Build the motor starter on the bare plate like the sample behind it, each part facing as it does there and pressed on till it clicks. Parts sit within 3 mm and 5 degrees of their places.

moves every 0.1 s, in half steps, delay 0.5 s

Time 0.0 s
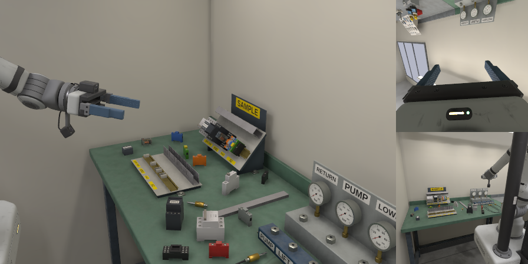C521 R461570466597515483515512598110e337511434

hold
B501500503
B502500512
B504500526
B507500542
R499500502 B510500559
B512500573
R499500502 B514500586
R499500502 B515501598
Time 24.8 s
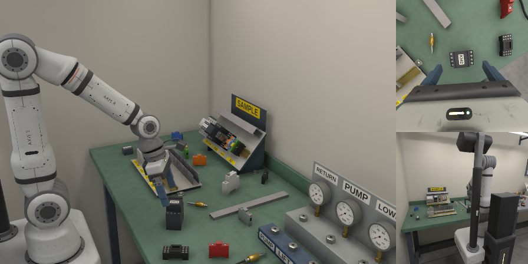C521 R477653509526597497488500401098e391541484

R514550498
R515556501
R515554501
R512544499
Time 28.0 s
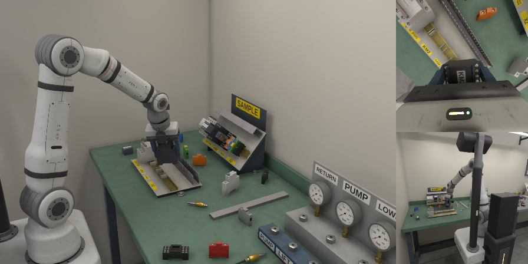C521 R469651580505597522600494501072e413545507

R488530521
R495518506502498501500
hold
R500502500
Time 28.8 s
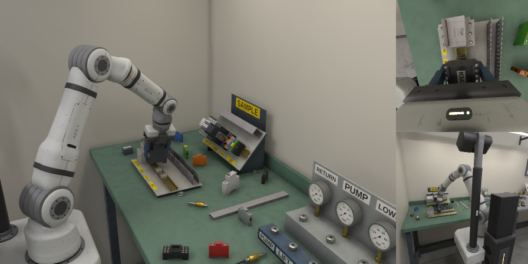C521 R457662600478596518590512542072e423555526

R498516499
R498520499
R500516500
R499510497
R497508496
R493502497
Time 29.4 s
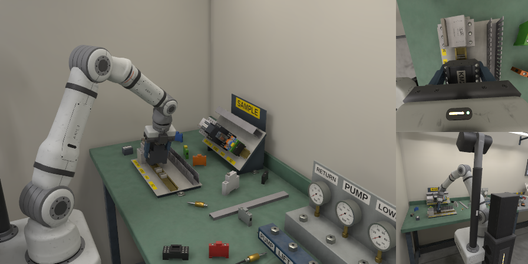C521 R457663600478596518590512542072e424555527

R492502494
R494498495503500495500
R495500496505500489500
R494500495507500486500
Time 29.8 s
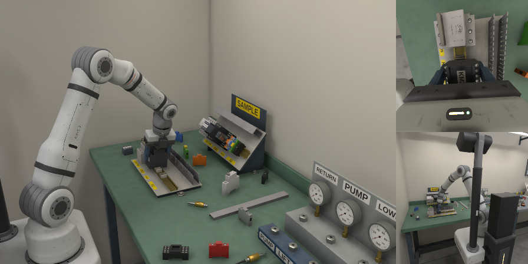C521 R457667600478596518590512542072e425556528

R495500496506500487500
hold
R500500500
hold
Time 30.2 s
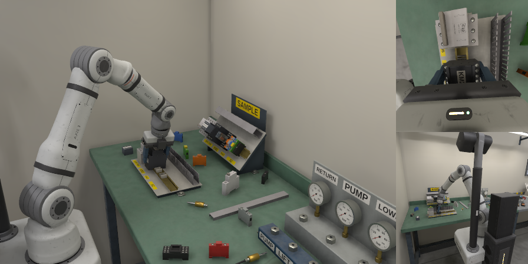C521 R455668600481596520590509543072e422555526

hold
R501500498501500498500
hold
hold
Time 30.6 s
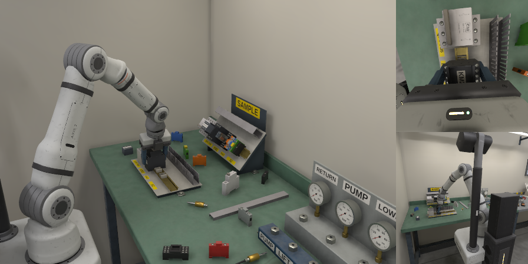C521 R455668600489597523590500543072e421553525

R500508500
R499516502
R499522502
R498528504
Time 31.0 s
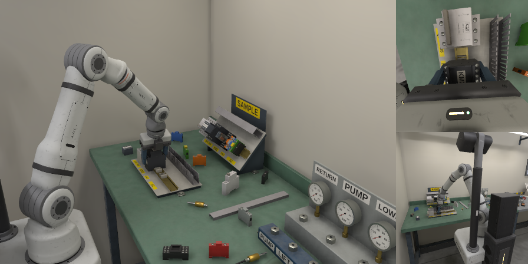C521 R455668600488597523590501543072e421553525

R499528502
R499526502
R500516500
R500506500
